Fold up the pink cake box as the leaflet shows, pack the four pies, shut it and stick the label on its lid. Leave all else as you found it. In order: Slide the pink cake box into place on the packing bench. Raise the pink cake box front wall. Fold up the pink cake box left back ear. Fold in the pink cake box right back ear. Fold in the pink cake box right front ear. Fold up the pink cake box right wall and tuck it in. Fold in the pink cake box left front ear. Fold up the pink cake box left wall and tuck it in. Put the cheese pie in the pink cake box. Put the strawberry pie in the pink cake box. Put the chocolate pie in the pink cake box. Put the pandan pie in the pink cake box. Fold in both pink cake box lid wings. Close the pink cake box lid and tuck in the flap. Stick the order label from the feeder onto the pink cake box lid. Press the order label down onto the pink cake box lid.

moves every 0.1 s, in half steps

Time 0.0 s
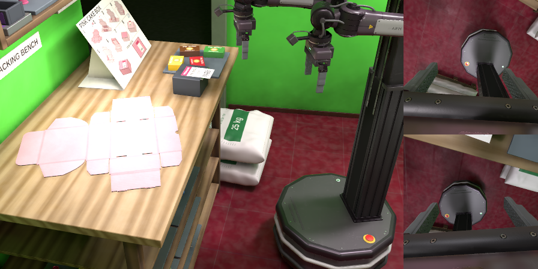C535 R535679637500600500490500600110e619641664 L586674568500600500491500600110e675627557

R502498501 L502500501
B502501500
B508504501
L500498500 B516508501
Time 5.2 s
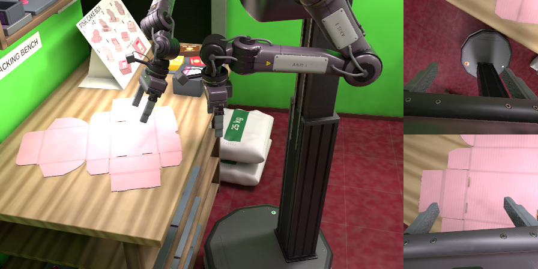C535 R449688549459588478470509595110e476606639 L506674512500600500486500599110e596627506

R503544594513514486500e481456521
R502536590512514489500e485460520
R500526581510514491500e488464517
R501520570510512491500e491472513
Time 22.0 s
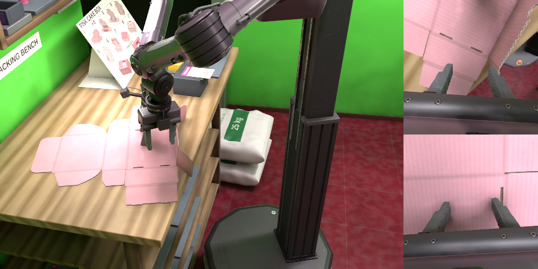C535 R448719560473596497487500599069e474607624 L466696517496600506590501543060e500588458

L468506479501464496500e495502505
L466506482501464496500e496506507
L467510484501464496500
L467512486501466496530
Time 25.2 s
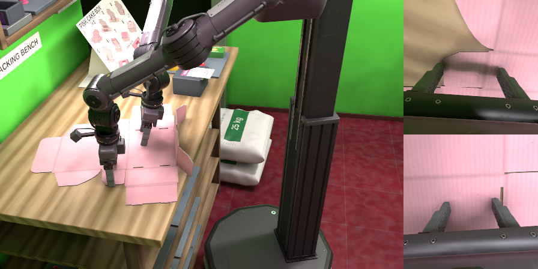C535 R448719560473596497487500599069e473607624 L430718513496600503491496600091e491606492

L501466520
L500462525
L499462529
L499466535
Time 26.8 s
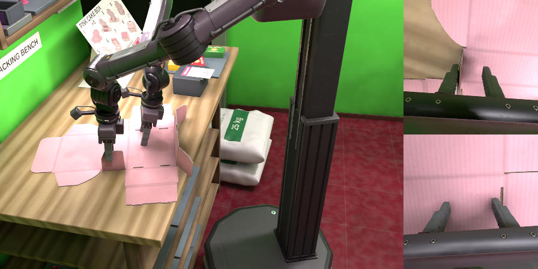C535 R448719560473596497487500599069e473607624 L427709523491600501492499600032e489602490

L502508475498500499469
L500506484
L497504497
hold
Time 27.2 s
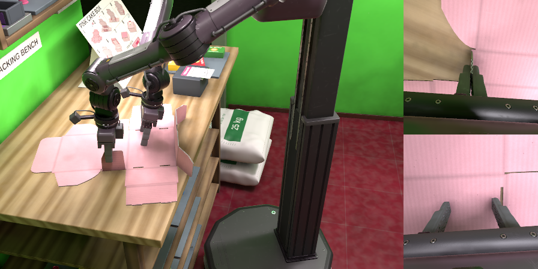C535 R448719560473596497487500599069e473607624 L427710519491600499492500600002e489602490

L496504499
hold
hold
L502496500499500502500
L512486499500500506500
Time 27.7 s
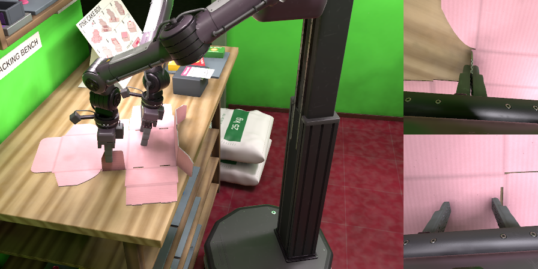C535 R448719560473596497487500599069e473607624 L427710519491600499492500600002e489602489

L525478502500500506500e510488450
L540474502499500504500e512486451
L551476508499500504500e517490452
L556482511501502504500
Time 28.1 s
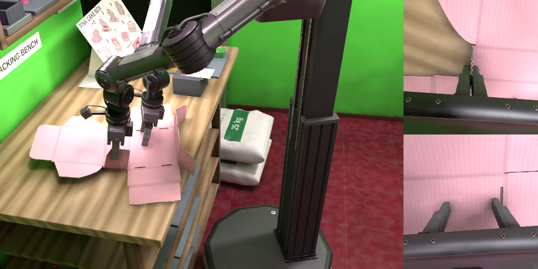C535 R448718559474597496485500599069e473607624 L433707518482598497489501599003e494601476

L559492514501506504500
L561500513500506502500
L562512515500506502500
L561526513500508502500
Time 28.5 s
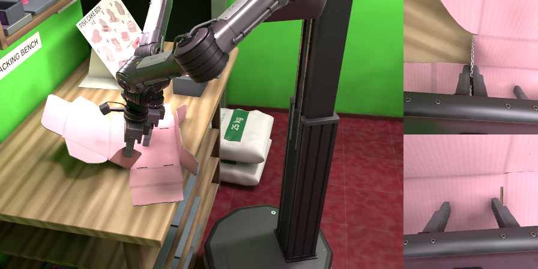C535 R449719559474597496484500599069e473607624 L443705519474597497488500599003e499602467

L557538512500508500500
L549546512500508498500
L529550509499506502500
L510552508498506509500e503516512
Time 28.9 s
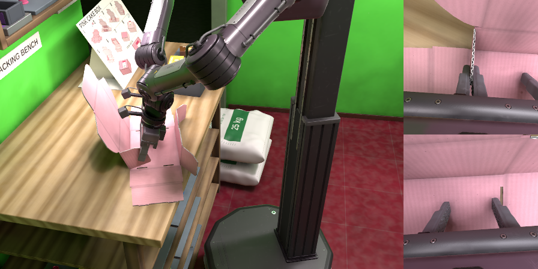C535 R449719559474596496484500599069e473607623 L452711520468595497489500599003e504605465

L498550507499504511500
L489546505498502509500
L486542503500502506500
L486536501500504502500
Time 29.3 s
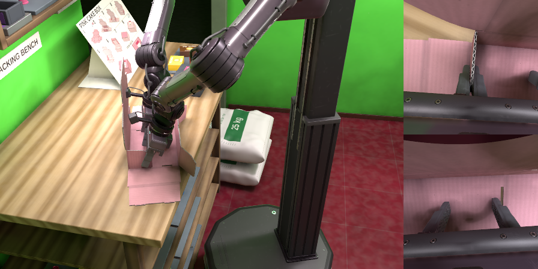C535 R449719559473596496486500599070e474607623 L453716521459591496490500599003e505607466

L488534501500504500500
hold
hold
hold
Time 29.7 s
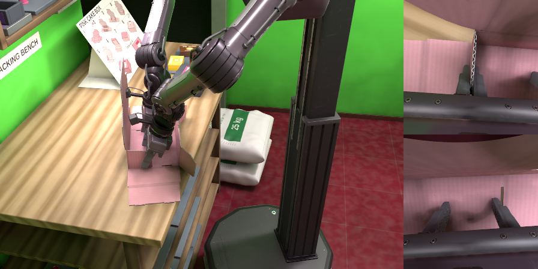C535 R449719559473596496486500599070e473607623 L452717521458591496491500600003e505607466

L496528501502500483500
R502520508501502496460 L502528500502500468500
R499498504502506483460 L504526501504502460500e478506536
R490472502503510472460 L504524501504502460500
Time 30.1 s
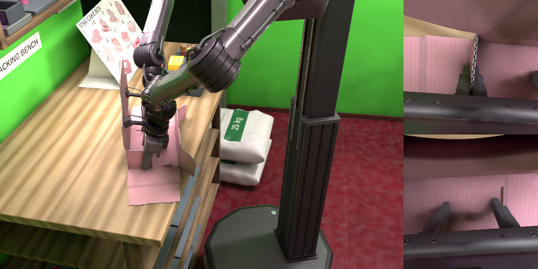C535 R449718560478598497487500599070e473607623 L453718521473596498491500600003e503608469

R460450506504508468500 L504520499503500470500
R443450521502502468500 L506520499
R474474535488500486460
R515500552475502506460
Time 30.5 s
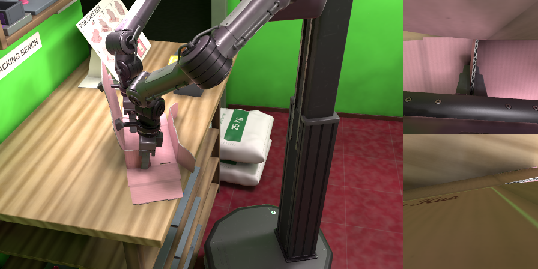C535 R441710563497600496490504599029e471602624 L452719521484599499490500600003e501607472

R535512563469504516471
R532510562468504519500e543494629
R519512559466502511500e545490606
R502510557464502505500e547490587
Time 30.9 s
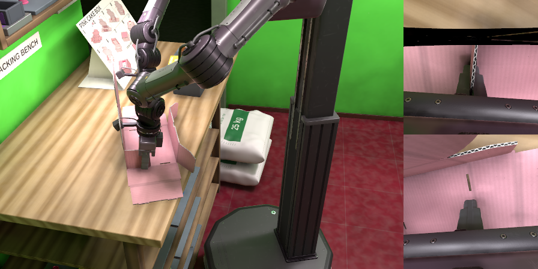C535 R447712577486595472491527596000e479602652 L452719521484599499490500600002e501608471

R486508559463502501500e544492569
R478510561463502499500e537496550
R468508560463502499500
R459506550465500499500
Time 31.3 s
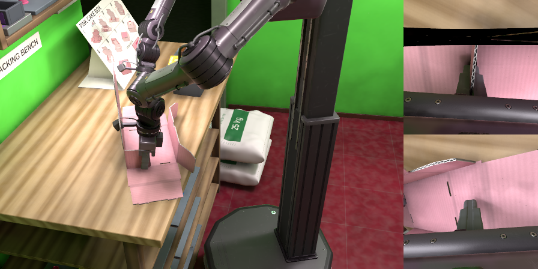C535 R442714590485583447493553585000e488601664 L452719521484599499490500600002e501608471

R434504525470498497500
R417502498478496493500
R447500462488498495500
R496500437498500500500
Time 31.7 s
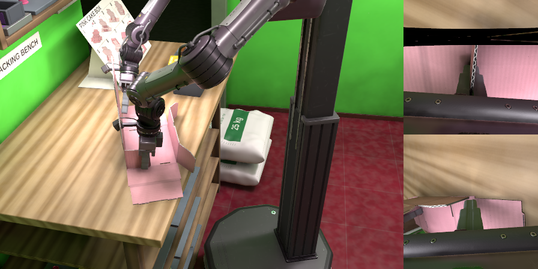C535 R428715591489574433493567574000e484605656 L452719521484599499490500600002e501608471

R546502455509506510500e515498519
R579498463515510517500e530492544
R575498462522510515500
R548498461528506514500
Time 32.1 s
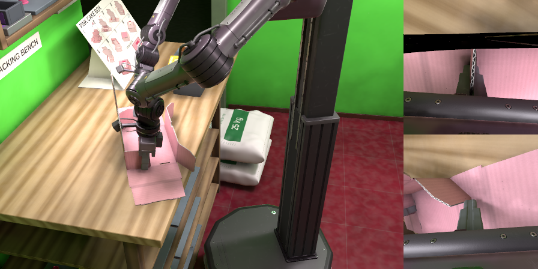C535 R440715586477580444493556582000e489604663 L453719520485599498488500599003e501608472

R532498463532504513500
R528498462534504512500
R521498462535504510500
R518498458535502510500
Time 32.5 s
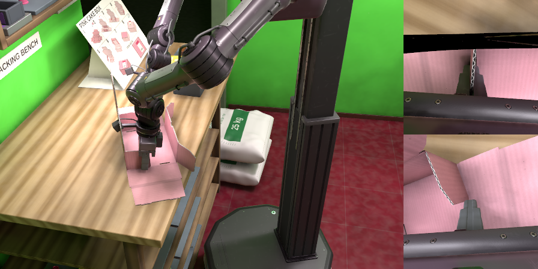C535 R446715578469589466492533594000e487606658 L453719520485599498488500599003e501608471

R510498448535500510500
R496498437533502510500e466526407
R470498431532502511500
R452498434529500509500
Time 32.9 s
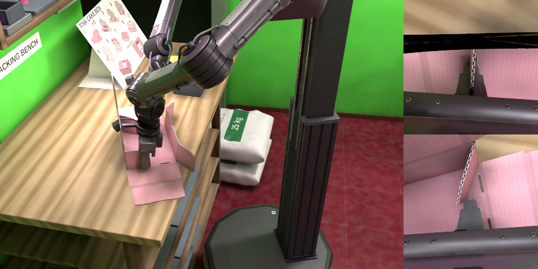C535 R444715565462592489491508599000e480611640 L453719520485599498488500599003e501608472

R467498461518500506500
R491498488
hold
hold
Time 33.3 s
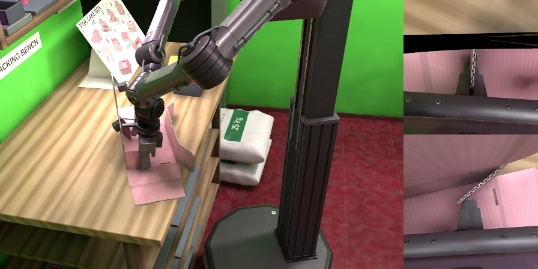C535 R440715560459591497491499600000e479613631 L453719520485599498488500599003e501608472

hold
hold
R497502503
hold
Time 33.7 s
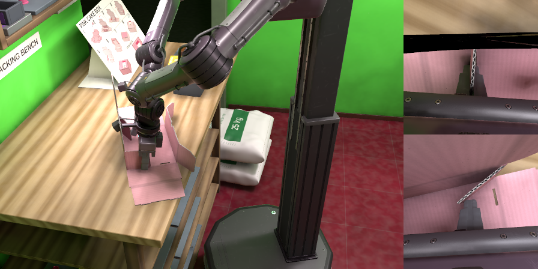C535 R440715560459591497491500600000e479613631 L453719521485599498488500599003e501608472

hold
hold
R521500542497500488500
R544498584494500477500e510482582
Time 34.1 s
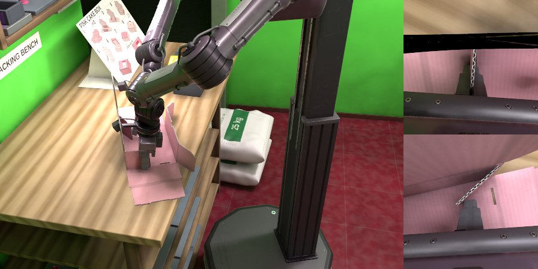C535 R441715563463593496491501600000e480613634 L453719521485599498488500599003e501608472

R555500602492496475500e516472597
R557502597490492478500e524470595
R562504592489488482500e531468591
R569504584488484486500
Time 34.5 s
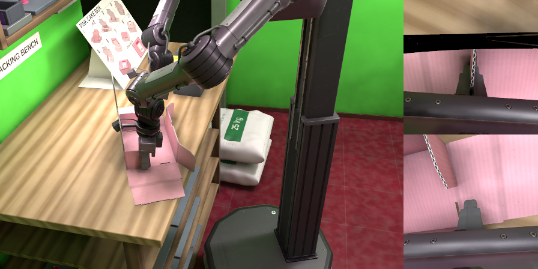C535 R454715585479597488486509599000e485606656 L453719521485599498488500599003e501608471

R576504574489482488500
R584506563491484488500
R596506544493486489500
R601506518494488493500e531488531
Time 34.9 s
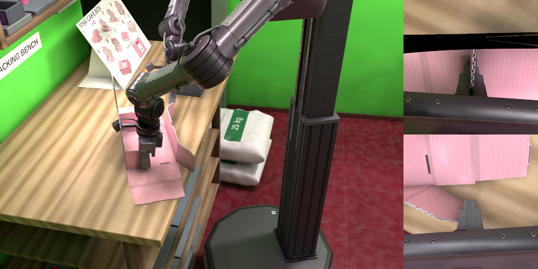C535 R473716599489597479475518595000e495600671 L453719521485599498489500599003e501608471

R591510477497488495500
R572512443499490494500
R532510424501492496500
R489504431501492498500
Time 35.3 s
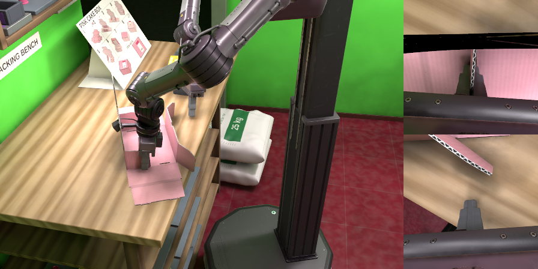C535 R488718589494597476468521593000e495605667 L453719521485599498489500599003e501608472

R445496471501494496500e465504466
R416488509502496493500e466484482
R403484506502498493500e464486472
R408486480504498491500e457496451
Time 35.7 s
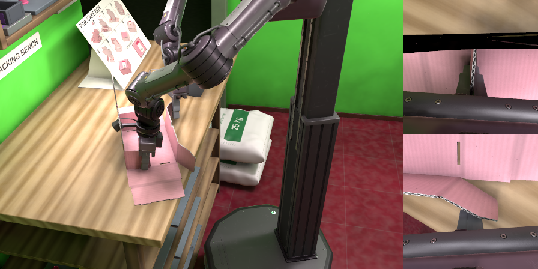C535 R472716586499597478466521592000e487604661 L453719521485599498489500599003e501608472

R435488438e456510431
R469492409501500498500e464520424
R509496388e480528429
R539500387e493532440
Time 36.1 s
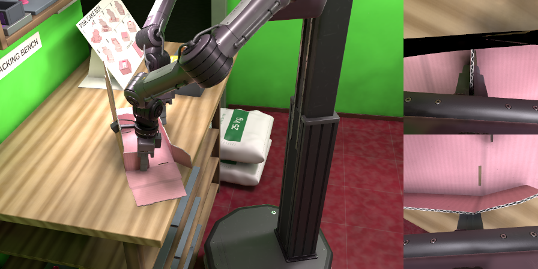C535 R465715570503598479466520592000e480608646 L452719520486599498488500599003e501607472

R538508447
R513502493
R482496544504506501500
R458494581509512502500
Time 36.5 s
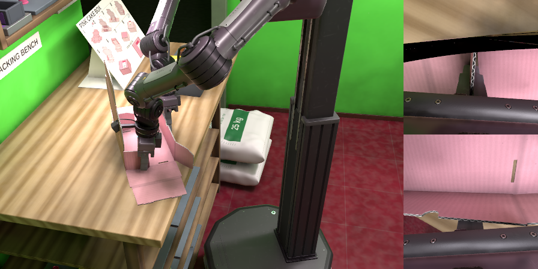C535 R468715567502598481468518593000e480609644 L452719520485599498488500599003e501608472

R452492595511516501500e502474541
R455490600512516499500e502470541
R461488599512516499500e506472542 L512518505
R468492601511516501500e511476543
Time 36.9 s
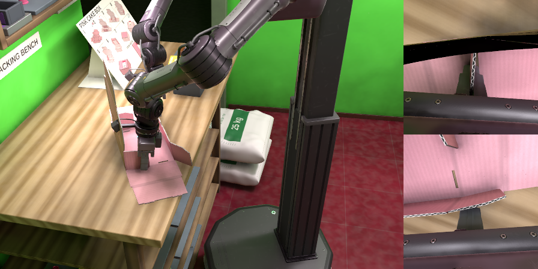C535 R458713588500599490479510597000e482603654 L452719520485599498488500599003e501607472

R472500602508512500500e515478542
R474506601508510498500e515482535
R474510600508512498500e513486528
R474514593506510499500e512488522
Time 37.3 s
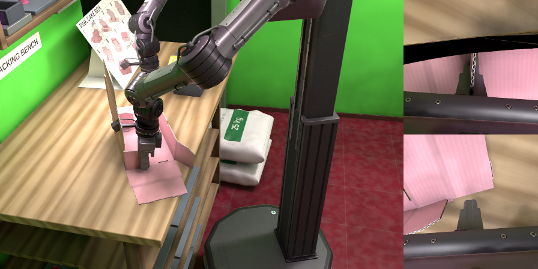C535 R451714611500600496488504599000e485599662 L452719520485599498489500599003e501608472

R485510555
R496502517
hold
hold
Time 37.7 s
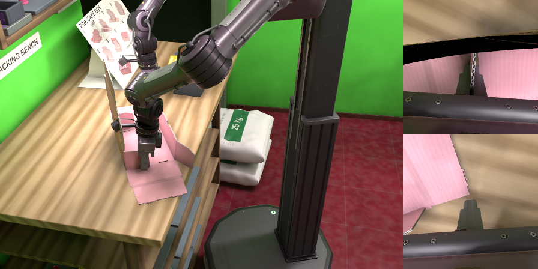C535 R449716618500600496490504599000e486598664 L452719520485599498489500599003e501608472

hold
hold
hold
R503500497
hold
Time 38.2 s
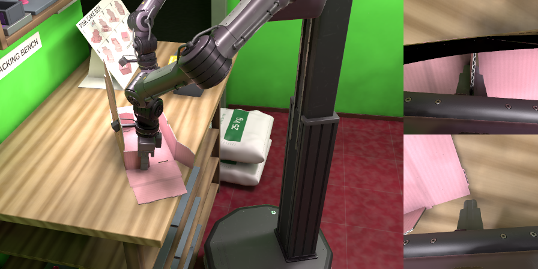C535 R450716618500600497490503599000e486598664 L452719520485599498489500599003e501608472

hold
hold
R515500484495488503500 L512522505
R531500467487474507500 L512526505
R536500462484468508500 L512528505
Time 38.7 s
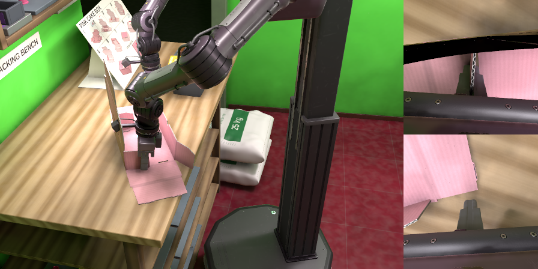C535 R453716614498600492480508598000e488598666 L452719520485599498489500599003e501608472

R531502461483468506500
R529504453484468504500
R523504443486470503500
R501502432491474498500
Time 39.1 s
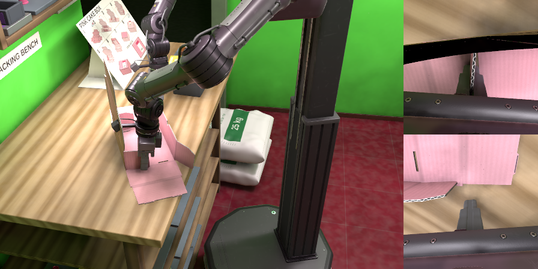C535 R460716604498598480457517589000e489599667 L452719520485599498489500599003e501608472

R478502431497478495500e459514444
R456496441499486494500e454508439
R449494455500492494500e461506442
R453492452503496495500e465508437
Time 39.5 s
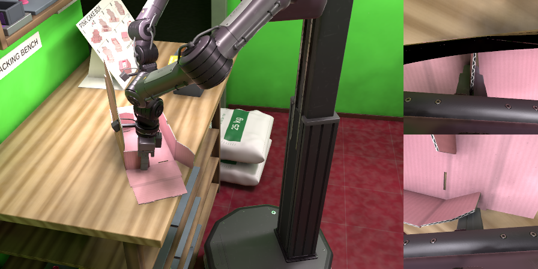C535 R452716591505597478447521582000e481601654 L452719520485599498489500599003e501608472

R464492441503498497500e466508432
R488496427501500498500
R512498418
R547502424
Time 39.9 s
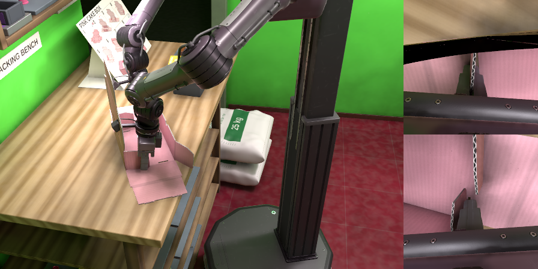C535 R449715575507598480447521582000e476604641 L452719520485599498489500599003e501608472

R570504441
R552504468500500500500
R513502495
R478500528502504501500
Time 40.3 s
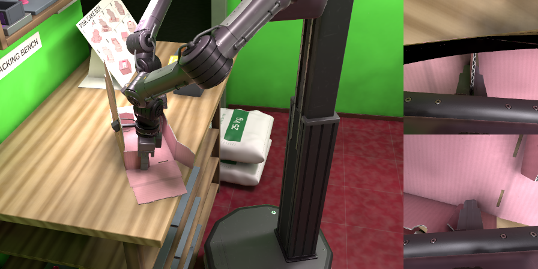C535 R459716567506598480447520582000e477607639 L452719520485599498489500599003e501608472

R455498557507510502500
R445496570507512504500e495480520
R448496563507510504500
R467498539505506503500
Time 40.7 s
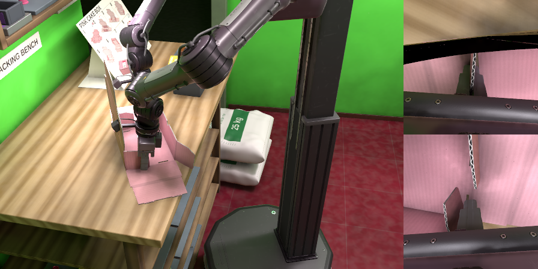C535 R448715580502599485453514587000e476603644 L452719520485599498489500599003e501608472

hold
hold
R500500500
hold
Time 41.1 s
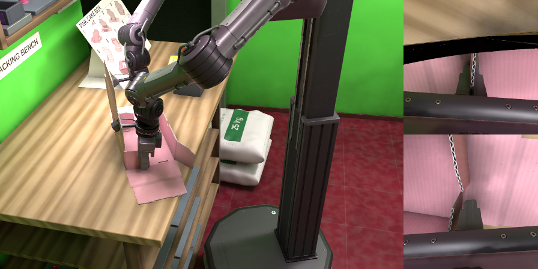C535 R447715582502599485454514588000e476603644 L452719520485599498489500599003e501608472

hold
R499500502
hold
R499500502
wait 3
